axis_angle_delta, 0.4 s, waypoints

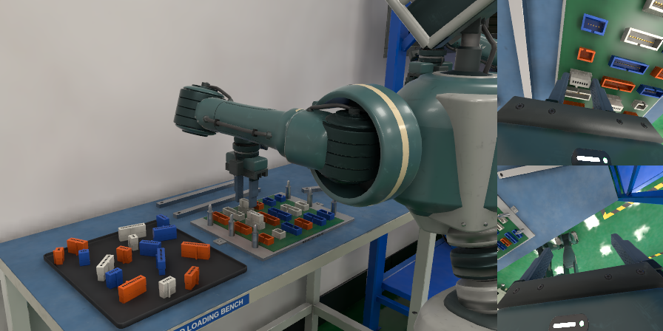R 363 -357 272, -1 0 -100, -12 -99 0, 110. L 534 102 44, 0 0 -100, -98 -18 0, 41. Base. Camera -439 720 483, 81 -52 -29, -54 -84 1

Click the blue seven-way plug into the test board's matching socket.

right position: 0.0 0.0 0.0
left position: -0.2 0.7 3.0; rotation: -0.02 1.00 0.06 0.2
base: 0.0 0.0 0.0
